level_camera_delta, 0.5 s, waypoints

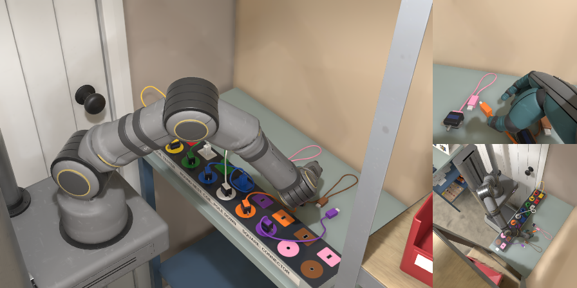R 195 932 989, -31 74 60, 87 -4 50, 21, tips 12 16 105, 12 63 105, 5 37 62. Base. Camera 1838, 1 65 76, 100 -1 0

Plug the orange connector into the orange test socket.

R491503493495550503501t500499500i500500500m500500500 B500500500
